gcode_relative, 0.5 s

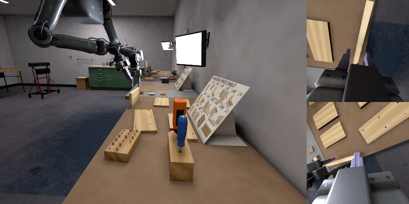R 330 -142 1096, 44 11 -89, -26 -93 -24, 0. L 341 37 1015, 3 -2 -100, -100 9 -4, 45. Base. Camera 537 -1145 1227, -4 96 -28, 100 5 2

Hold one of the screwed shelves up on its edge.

T1 G91 G1 X-0.1 Y0.3 Z0.1
T2 G91 G1 X-2.0 Y-9.2 Z-3.3 A0.8 B1.2 C-0.7 S44.8
M100 (base) 0.0 0.3 0.0
